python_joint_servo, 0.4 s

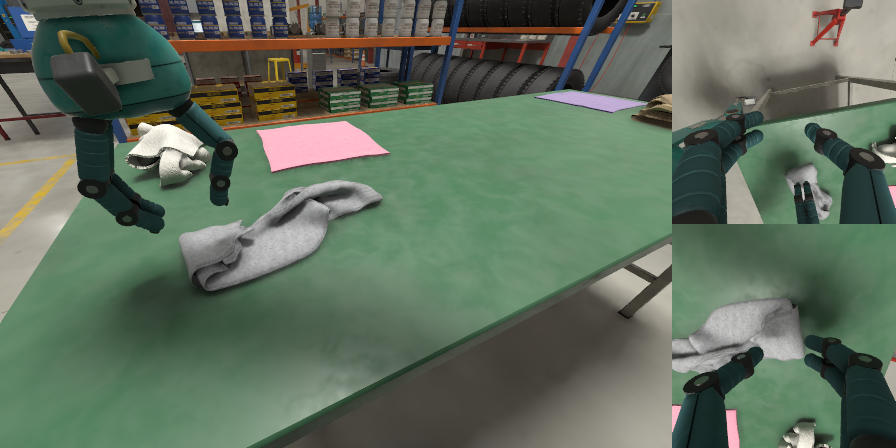R joints 103 15 -87 74 95 -81 -27, 442 88 904, 1 -7 -100, -26 96 -7, 45, tips 0 -32 145, 12 30 147, -12 30 147. L joints 112 94 -103 120 -76 76 42, 379 341 1001, 0 0 -100, 100 -3 0, 45, tips 0 32 145, 12 -30 146, -12 -31 146. Torso joints 477. Base. Head -11 37. Camera 193 -17 1045, 78 -16 -60, -20 -98 0
right.servo_j([1.801, 0.264, -1.516, 1.284, 1.657, -1.419, -0.466])
right.gripper.move(0.045)
right.move_thumb(0.000, -0.032, 0.145)
right.move_index(0.012, 0.030, 0.147)
right.move_middle(-0.012, 0.030, 0.147)
left.servo_j([1.947, 1.645, -1.792, 2.089, -1.323, 1.330, 0.732])
left.gripper.move(0.045)
left.move_thumb(0.000, 0.032, 0.145)
left.move_index(0.012, -0.030, 0.146)
left.move_middle(-0.012, -0.031, 0.146)
torso.move(0.477)
base.move(0.000, 0.000, 0.000)
head.move(-0.201, 0.648)

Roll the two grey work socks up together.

right.servo_j([1.773, 0.202, -1.545, 1.228, 1.622, -1.409, -0.461])
right.move_index(0.012, 0.031, 0.147)
right.move_middle(-0.012, 0.031, 0.147)
head.move(-0.202, 0.646)
